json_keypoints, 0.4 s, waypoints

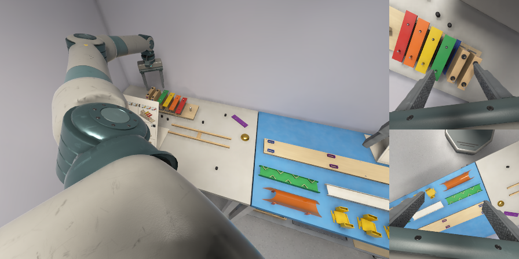R 511 -107 1268, 0 0 -100, 0 100 0, 128. L 414 837 941, -2 -1 -100, -93 38 1, 85. Base. Head 51 52. Camera 102 61 1548, 38 47 -80, 78 -63 0
{"right": {"points": [511.4, -106.8, 1387.8, 511.1, -180.9, 1267.9, 511.2, -32.9, 1267.8]}, "left": {"points": [416.2, 838.5, 1061.1, 365.3, 856.9, 941.8, 462.7, 817.2, 940.5]}, "base": [0.0, 0.0, 0.000], "head": [0.889, 0.916]}

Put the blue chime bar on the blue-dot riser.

{"right": {"points": [511.2, -107.0, 1387.9, 510.9, -181.0, 1267.9, 511.0, -33.0, 1267.9]}, "left": {"points": [414.3, 831.6, 1049.9, 345.9, 801.8, 930.3, 481.3, 861.6, 929.6]}, "base": [0.0, -0.1, 0.000]}
